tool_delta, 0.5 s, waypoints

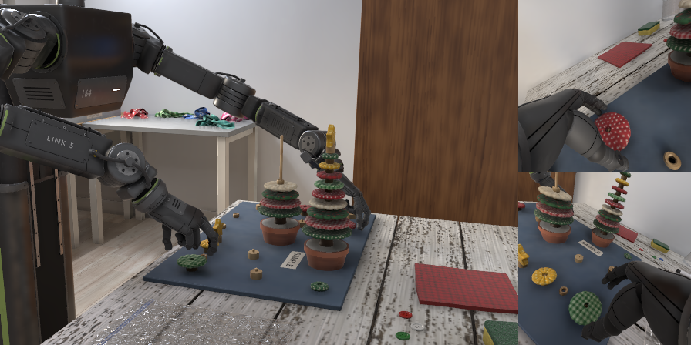R -123 347 933, 4 94 33, 99 0 -13, 66, tips 13 1 105, 20 79 106, 5 79 105, -9 34 56, -18 33 50. L 195 377 1181, -16 94 -31, -89 0 46, 73, tips 12 3 105, 20 -83 106, 5 -82 106, -8 -34 55, -18 -33 50. Base. Camera 409, 0 22 98, 100 -1 0

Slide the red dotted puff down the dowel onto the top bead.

R500500500500500500499i500500501m500500500r500500500l500500500 L500500502500500500485t500491500i499505500m500509500r500500499l500500500 B500500500
